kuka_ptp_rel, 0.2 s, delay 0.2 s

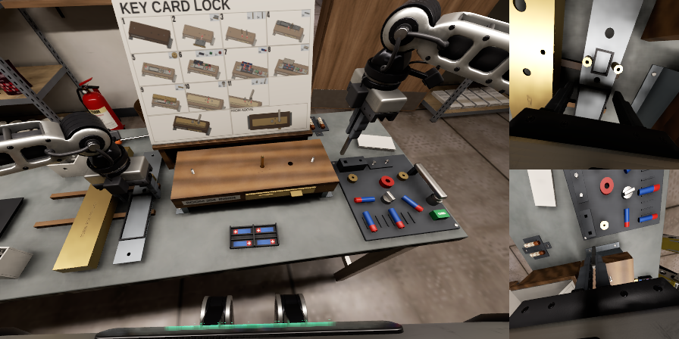R joints 83 51 -80 100 -94 95 -48, 459 -239 153, 1 0 -100, -99 -10 -1, 7. L joints 73 65 -95 112 -105 74 55, 379 286 19, -1 0 -100, 10 -99 0, 72. Torso joints 391. Base. Head -1 53. Camera 114 -2 468, 60 -1 -80, -2 -100 0

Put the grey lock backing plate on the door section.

R: PTP_REL {A1 1.16, A2 -5.88, A3 0.58, A4 1.46, A5 1.22, A6 1.42, A7 7.49}
R: GRIP(0.0)
L: PTP_REL {A1 -0.02, A2 -0.10, A3 0.01, A4 -0.10, A5 0.03, A6 0.00, A7 -0.01}
L: GRIP(31.6)
